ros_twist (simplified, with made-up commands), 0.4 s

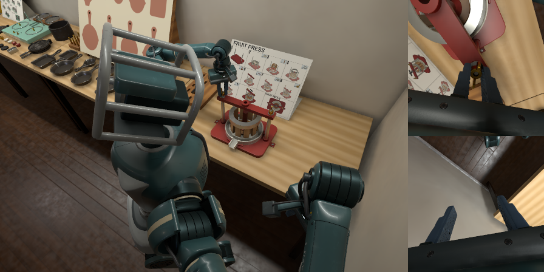R 288 -299 357, 1 1 -100, 0 100 1, 69. L 336 357 214, 0 2 -100, -100 8 0, 18. Base. Camera 78 -414 896, 12 63 -77, 96 -28 -8

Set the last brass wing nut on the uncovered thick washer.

right_twist: {linear: {x: 0.000, y: 0.000, z: 0.000}, angular: {x: 0.00, y: 0.00, z: 0.00}}
right_gripper: {position: 0.069}
left_twist: {linear: {x: -0.001, y: 0.000, z: -0.012}, angular: {x: 0.00, y: 0.00, z: 0.00}}
left_gripper: {position: 0.000}
cmd_vel: {linear: {x: 0.000, y: 0.000}, angular: {z: 0.000}}
